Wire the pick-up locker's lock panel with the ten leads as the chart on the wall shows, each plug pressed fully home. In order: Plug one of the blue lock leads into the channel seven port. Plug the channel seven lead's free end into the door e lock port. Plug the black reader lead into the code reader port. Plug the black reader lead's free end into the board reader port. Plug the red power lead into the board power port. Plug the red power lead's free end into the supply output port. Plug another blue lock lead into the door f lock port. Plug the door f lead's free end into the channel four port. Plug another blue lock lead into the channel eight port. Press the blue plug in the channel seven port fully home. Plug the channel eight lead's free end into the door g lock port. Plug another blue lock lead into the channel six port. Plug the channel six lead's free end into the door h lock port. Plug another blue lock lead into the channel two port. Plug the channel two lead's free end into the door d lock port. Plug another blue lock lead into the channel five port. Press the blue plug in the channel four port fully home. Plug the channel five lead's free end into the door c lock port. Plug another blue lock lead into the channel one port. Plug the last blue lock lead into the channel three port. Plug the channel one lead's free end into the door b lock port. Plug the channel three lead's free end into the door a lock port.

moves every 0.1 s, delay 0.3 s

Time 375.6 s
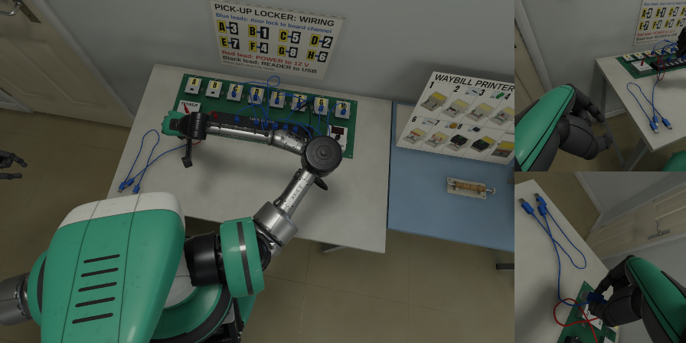C571 R437724364505591540402497519003t517534624i516560626m507545562r490543556l478542551e539676319 L317712324560579491478506403009t515471624i515436626m507457574r490460566l479461559e313681229

R537516534521498495500t502525489i503474488
R541522528519499495500i502474488
R543528521516499496500t504525490
R539533515511499497500
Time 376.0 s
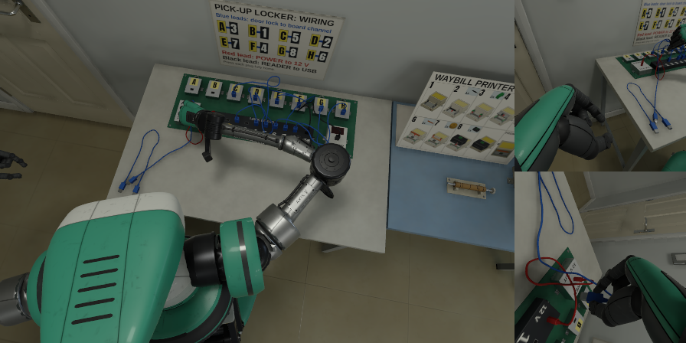C571 R450728380510575566401499516002t516535624i517560626m507545563r490543556l478542551e546680313 L317712324560579491478506403009t515471624i515436626m507457574r490460566l479461559e313681229

R530535510t503518494i503481493m500500499
R519533507502500499500t502512496i502488496
R510528504
R504519501
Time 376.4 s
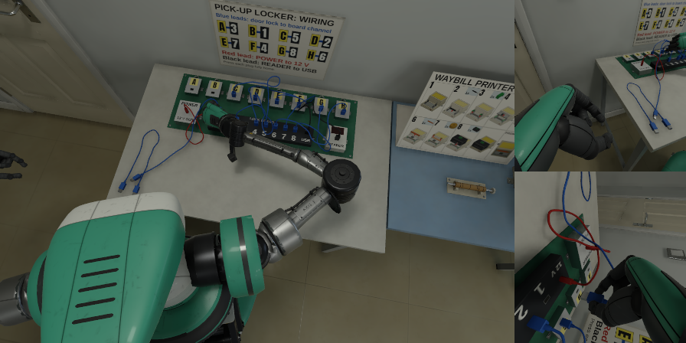C571 R465741388511563577401501514002t517535624i516560626m507545563r490543556l478542551e553687305 L317712324560580491478506403009t515471624i515436626m507457574r490460566l479461559e313681229

R501509500
hold
hold
hold
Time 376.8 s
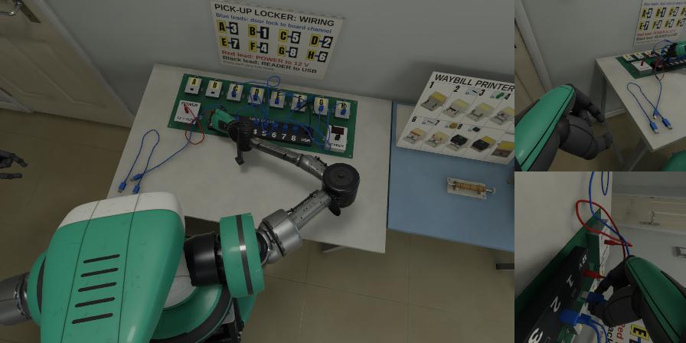C571 R468749389512562578401501514003t517534624i515560626m507545562r490543556l478542551e553691305 L317712324560580491478506403009t515471624i515436626m507457574r490460566l479461559e313681229

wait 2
R500502499499498499500
R500504499498496498500t500512497
R501505500
R500504500
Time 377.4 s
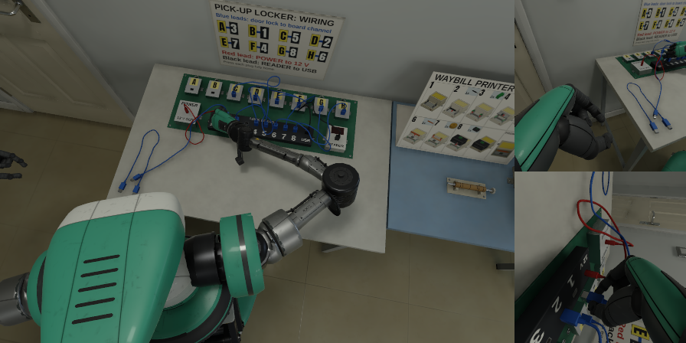C571 R468750389511562577401501513003t518534624i515560626m507545562r490543556l478542551e553690305 L317712324560580491478506403009t515471624i515436626m507457574r490460566l479461559e313681229

R500505500
R500505500
R500506500
R500505500
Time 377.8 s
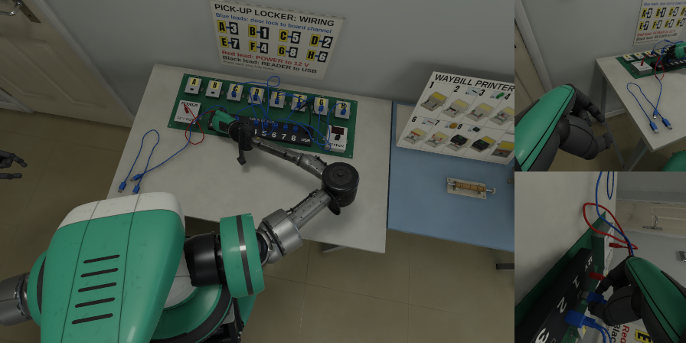C571 R468752389510563577401503511003t517534625i515560626m507545562r490543556l478542551e552690306 L317712324560580491478506403009t515471624i515436626m507457574r490460566l479461559e313681229

hold
Rt502515495i503485495m500500501
Rt502518493i503482493
Rt503520492i504480492
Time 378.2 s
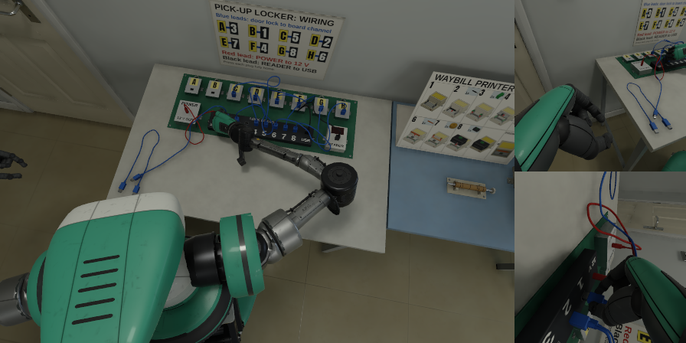C571 R468753388510563577401503511003t516534625i515560626m507545562r490543556l478542551e552691306 L317712324560580491478506403009t515471624i515436626m507457574r490460566l479461559e313681229

R501502500t503525489i504474488
R502503500501502502500t504532485i506468484
R503505499501504503500t504532485i505466482
R505507499
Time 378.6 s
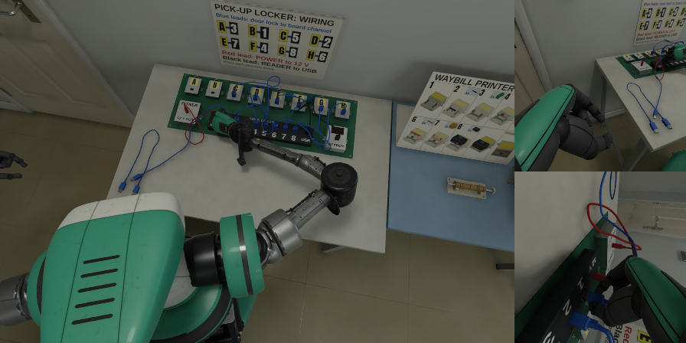C571 R468753389510563577401503511002t516535624i517560626m507545563r490543556l478542551e552691306 L317712324560580491478506403009t515471624i515436626m507457574r490460566l479461559e313681229

R505508500500502501500
R505509502
R506510501
R507512501
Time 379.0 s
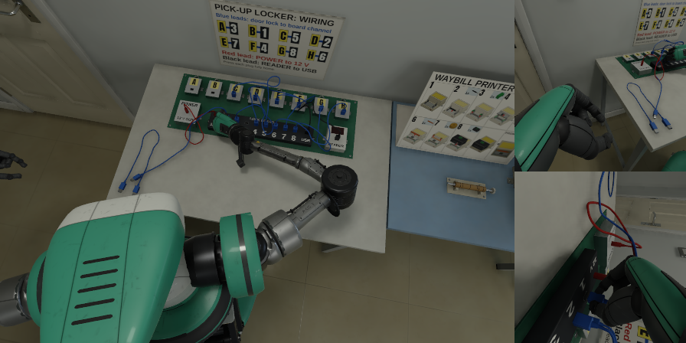C571 R468754388510562578401499514002t516536624i515560626m507545563r490543556l478542551e553693305 L317712324560580491478506403009t515471624i515436626m507457574r490460566l479461559e313681229

R508513501
R508513502
R508514502t504531485
hold
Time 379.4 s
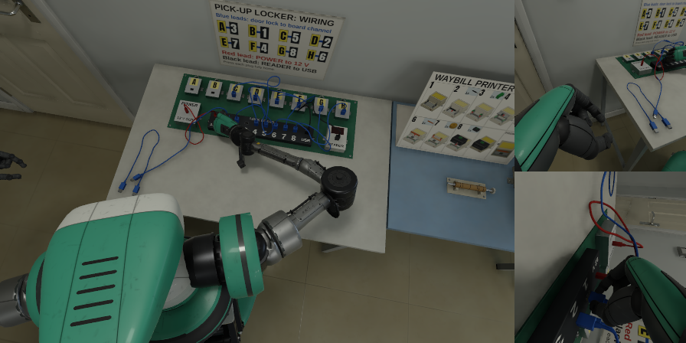C571 R468755388510562578401499514001t515536624i515561626m507545563r490543556l478542551e553694304 L316712323560579491478506403009t515471624i515436626m507457574r490460566l479461559e313681229

hold
hold
R503505502
R500501501
R500499501
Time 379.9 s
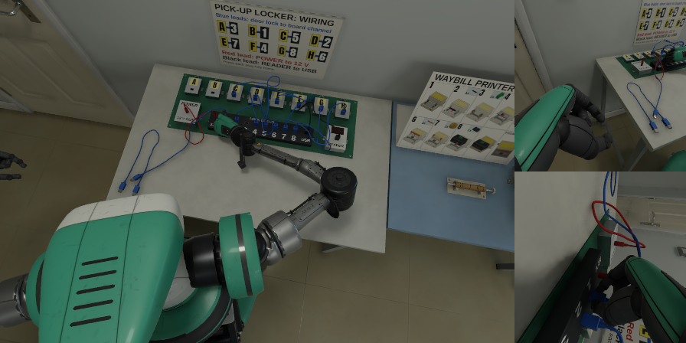C571 R469756388510562578401498513000t514538623i515562626m507545563r490543556l478542551e553695304 L316712323560579491478506403009t515471624i515436626m507457574r490460566l479461559e313681229

R501498501
R501498501
Re500494502
hold
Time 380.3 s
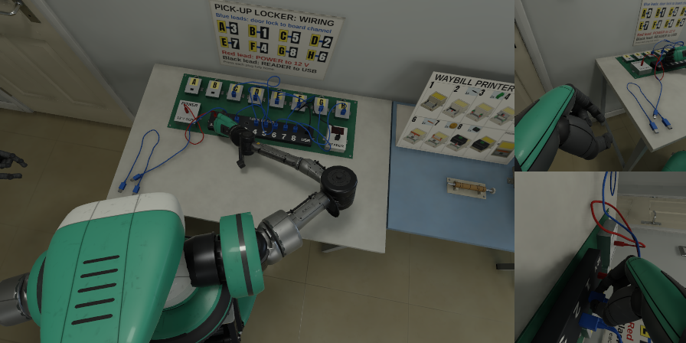C571 R469756388511562577401499514001t515537624i515562626m507545563r490543556l478542551e553694305 L317712324560580491478506403009t515471624i515436626m507457574r490460566l479461559e313681229

hold
hold
Rt501524490i505473489
R500500501t500508497i501490497
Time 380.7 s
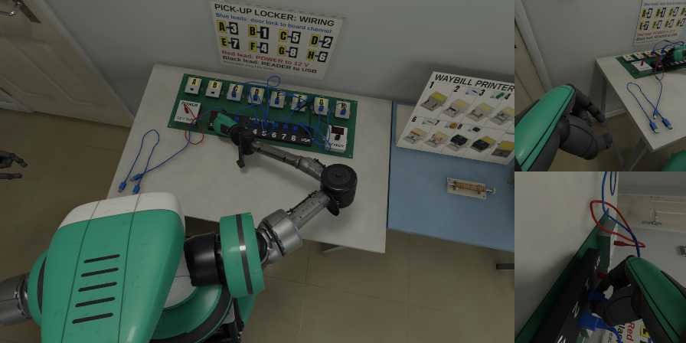C571 R469756388511563577401499514001t516537624i515561626m507545563r490543556l478542551e552693305 L317712324560580491478506403009t515471624i515436626m507457574r490460566l479461559e313681229

R499500501t500499500i500501500
R499498500t500499500
R498492494t500499500i500502500
R497484488t500499500i500502500
R497472482t500494499i500505499m500500502r500499501l500499501
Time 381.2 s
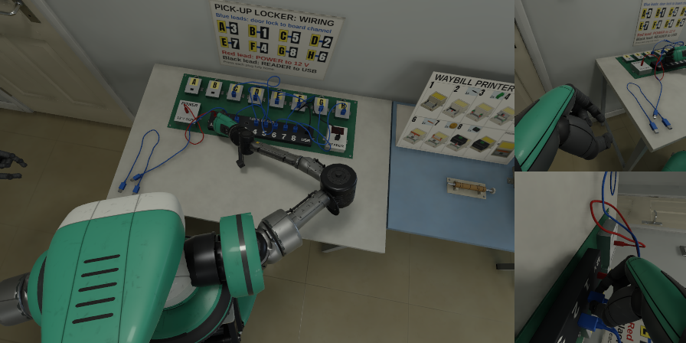C571 R468756389511563577401500515004t516535624i515563626m507545563r490543556l478542551e552693306 L317712324560580491478506403009t515471624i515436626m507457574r490460566l479461559e313681229

R497461480t499494500i499503500m500500504r500499502l500500503
R498451483i500501499m500499504r500498506l500499504
R498447487i500499500m499499507r500499504l501498506
R498450490r500497504
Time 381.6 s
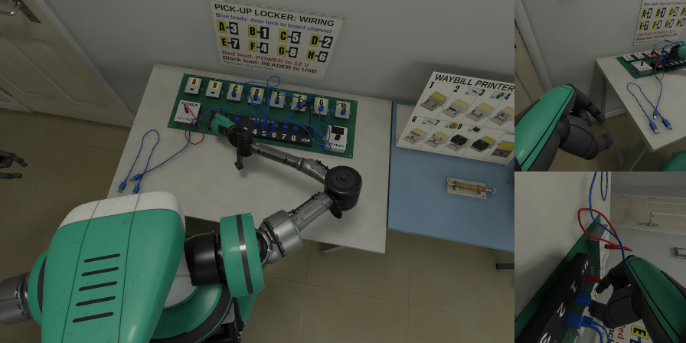C571 R467745382511562577401499515010t516530624i515567626m507545565r490542557l478542552e555689302 L317712324560579491478506403009t515471624i515436626m507457574r490460566l479461559e313681229

R498456492m500501504r500498503l500499502
R499466494m500500502r500499503l500500502
R499476496499500500500m500500502
R500487498
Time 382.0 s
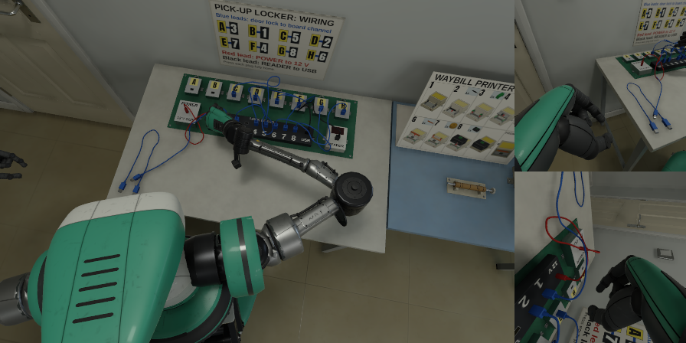C571 R467727378511562577401499515012t515528624i515567626m506543571r490540562l479540557e558685298 L317712324560579491478506403009t515471624i515436626m507457574r490460566l479461559e313681229

Rm500500502r500501501
Rr500501501l501499501
Rr500501501
Rr500500501 B500500499
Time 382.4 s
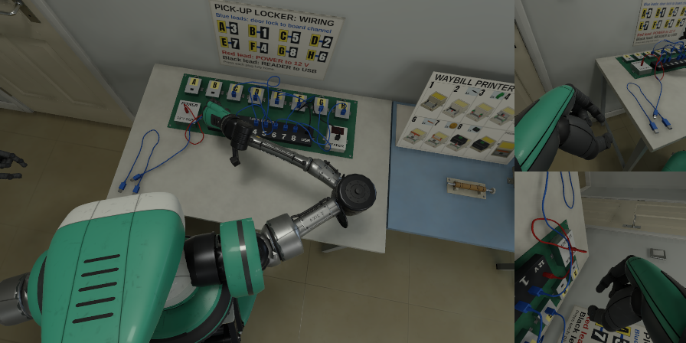C571 R466718377511563577401500515012t515528624i515566626m506543574r490540565l478540559e558683297 L317712324560580491478506403009t515471624i515436626m507457574r490460566l479461559e313681229

B500497493
B500493482
B499488469
B499483457
B499478446
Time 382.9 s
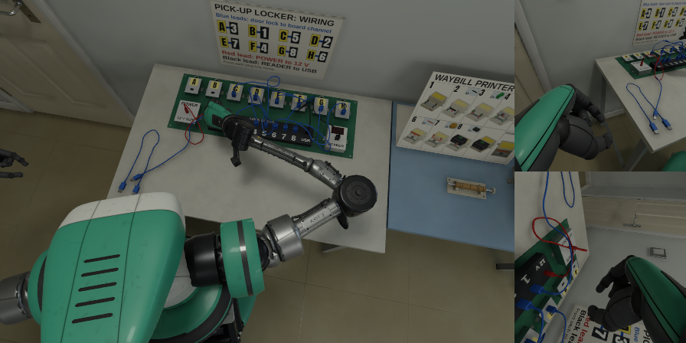C571 R469718377513563577401500516012t515528624i515566626m506544574r490540566l479539560e559683296 L318712325560579491477506403009t515471624i515436626m507457574r490460566l479461559e313681230

B498475436
B497472428
B497470422
B498469420
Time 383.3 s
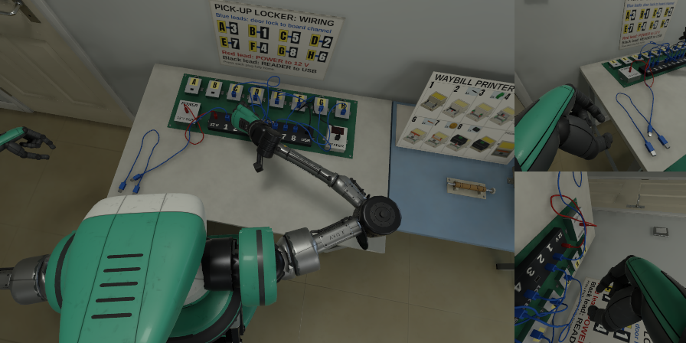C571 R499718372524563574405500531012t515528624i515566626m506544574r490540566l479539560e576683277 L343712345558579481462506408009t515471624i515436626m507457574r490460566l479461559e322681251

B497469419
B497469421
B497471425
B498474433
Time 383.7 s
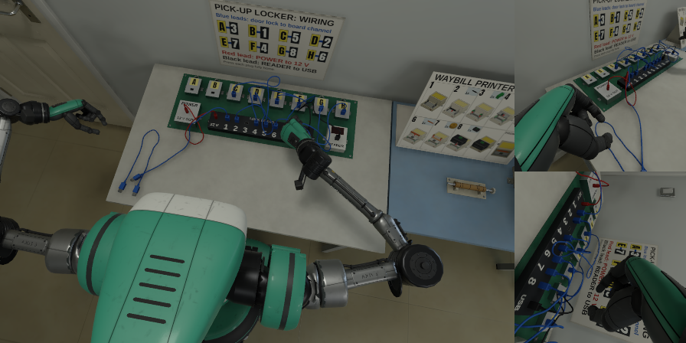C571 R535718358538563568413500549012t515528624i515566626m506544574r490540566l479539560e590683254 L376712362553580470445506417009t515471624i515436626m507457574r490460566l479461559e336681272

B499477441
B499481451
B499486463
B500491477
